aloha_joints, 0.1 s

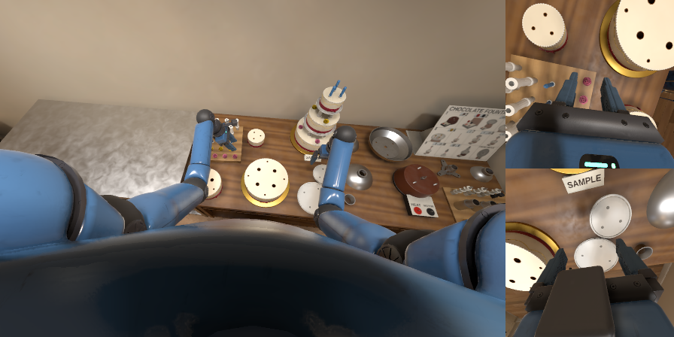R joints 11 15 92 0 -106 -11, 515 -300 168, 0 0 -100, 0 -100 0, 94. L joints 5 21 77 26 -97 95, 574 162 163, 4 -44 -90, -99 -11 0, 44. Torso joints 776. Base. Camera 91 6 920, 42 5 -90, 11 -99 0
[0.089, 0.371, 1.343, 0.458, -1.694, 1.651, 0.47, 0.192, 0.256, 1.599, 0.000, -1.856, -0.192, 1.00, 0.776, 0.000, 0.000, 0.000]

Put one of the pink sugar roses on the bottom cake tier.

[0.090, 0.372, 1.354, 0.458, -1.704, 1.656, 0.47, 0.191, 0.259, 1.612, -0.001, -1.871, -0.191, 1.00, 0.751, 0.000, 0.000, 0.000]
